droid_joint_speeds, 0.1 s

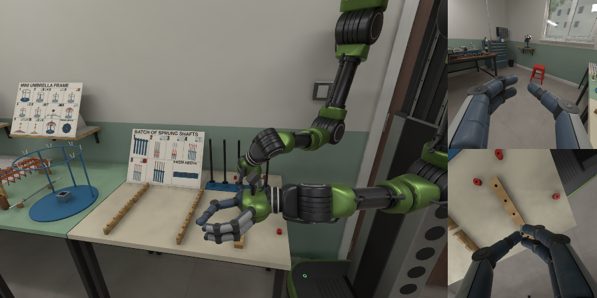R joints -38 9 93 -39 -89 -111, 484 3 884, 0 -2 -100, -82 57 -1, 0, tips 0 -8 145, 12 8 147, -12 4 145. L joints 12 -12 109 66 -25 26, 603 332 1045, 87 49 -8, 49 -87 -3, 16, tips 0 17 146, 12 -16 147, -12 -16 146. Torso joints 699. Base. Camera 562 679 1364, 1 -92 -40, -100 -1 -2

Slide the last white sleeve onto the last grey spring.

[0.13, -0.19, 0.65, -0.13, -0.47, -0.62, 1.00, 0.000, 0.000, 0.000, 0.000, 0.000, 0.000, 0.000, 0.000, 0.000, 0.00, 0.00, 0.00, 0.00, 0.00, 0.00, 0.87, 0.000, 0.000, 0.000, 0.000, 0.000, 0.000, 0.000, 0.000, 0.000, 0.000, 0.000, 0.000, 0.00]
